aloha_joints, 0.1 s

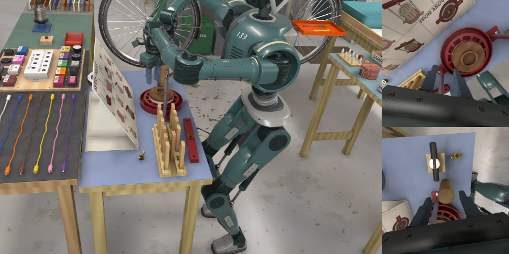R joints 113 69 -118 130 -88 80 -40, 342 -271 125, 0 0 -100, -99 -16 0, 58. L joints 93 8 -89 89 92 -91 30, 427 -41 158, 1 -1 -100, -78 -63 0, 34. Torso joints 387. Base. Camera 598 1235 872, -22 -78 -59, -98 20 9
[1.619, 0.144, -1.552, 1.557, 1.613, -1.590, 0.520, 0.31, 1.979, 1.208, -2.061, 2.269, -1.536, 1.401, -0.707, 0.53, 0.387, 0.000, 0.000, 0.000]

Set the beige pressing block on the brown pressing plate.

[1.618, 0.277, -1.555, 1.597, 1.613, -1.591, 0.562, 0.31, 1.999, 1.192, -2.096, 2.278, -1.536, 1.377, -0.689, 0.53, 0.388, 0.000, 0.000, 0.000]
